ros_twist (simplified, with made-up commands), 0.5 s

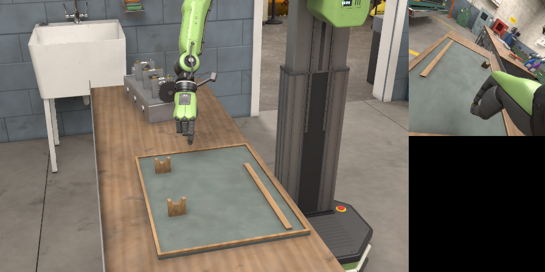R 396 -625 941, 1 2 -100, 95 -30 0, 0, tips 15 36 124, 16 59 125, 7 44 63, -10 42 56. Base. Camera 1665 -862 1562, -88 19 -43, 22 98 -1

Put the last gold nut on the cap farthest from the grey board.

twist: {linear: {x: -0.004, y: 0.003, z: 0.094}, angular: {x: -0.02, y: 0.01, z: -0.01}}
gripper: {position: 0.001}
thumb: {thumb_x: 0.000, thumb_y: 0.000, thumb_z: 0.000}
index: {index_x: 0.000, index_y: 0.000, index_z: 0.000}
middle: {middle_x: 0.000, middle_y: 0.000, middle_z: 0.000}
ring: {ring_x: 0.000, ring_y: 0.000, ring_z: 0.000}
cmd_vel: {linear: {x: 0.000, y: 0.000}, angular: {z: 0.000}}
